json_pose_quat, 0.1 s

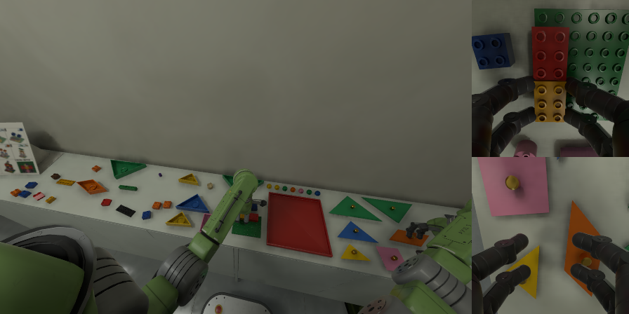R 439 -630 78, 1 -1 -100, 100 3 1, 43, tips 18 -29 147, 18 30 147, -18 29 147, -18 -30 146. L 455 44 30, 0 0 -100, -100 -2 0, 25, tips 18 20 146, 18 -21 146, -18 -20 146, -18 20 146. Base. Camera 114 12 731, 71 13 -70, 18 -98 0
{"right": {"position": [0.439, -0.630, 0.078], "rotation": [0.005, 0.696, 0.718, 0.000], "gripper": 0.043, "thumb": [0.018, -0.029, 0.147], "index": [0.018, 0.030, 0.147], "middle": [-0.018, 0.029, 0.147], "ring": [-0.018, -0.030, 0.146]}, "left": {"position": [0.455, 0.044, 0.030], "rotation": [0.001, -0.714, 0.701, 0.000], "gripper": 0.025, "thumb": [0.018, 0.020, 0.146], "index": [0.018, -0.021, 0.146], "middle": [-0.018, -0.020, 0.146], "ring": [-0.018, 0.020, 0.146]}, "base": [0.000, 0.000, 0.000]}

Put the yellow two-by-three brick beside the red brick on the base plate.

{"right": {"thumb": [0.018, -0.028, 0.146], "index": [0.018, 0.030, 0.146]}, "left": {"position": [0.455, 0.044, 0.028], "gripper": 0.010, "thumb": [0.018, -0.006, 0.133], "index": [0.018, 0.017, 0.125], "middle": [-0.018, 0.016, 0.125], "ring": [-0.018, -0.016, 0.126]}}
